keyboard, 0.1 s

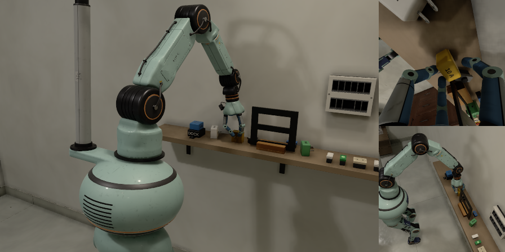R 211 486 1415, 15 99 -8, 99 -14 5, 41, tips 0 -17 147, 45 26 147, -15 9 147. Base. Camera 533, 0 30 95, 100 1 0

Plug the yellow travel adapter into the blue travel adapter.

> x2 index -5 -3 0
